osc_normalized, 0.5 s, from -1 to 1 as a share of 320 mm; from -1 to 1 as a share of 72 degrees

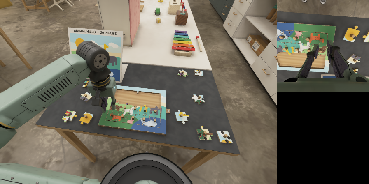R 526 181 75, 0 -1 -100, -6 100 -1, 26. Base. Camera 233 12 529, 65 10 -75, 15 -99 0

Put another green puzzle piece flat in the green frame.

[-0.071, 0.406, -0.007, 0.002, -0.001, 0.303, 0.56, 0.000, 0.000, 0.000]
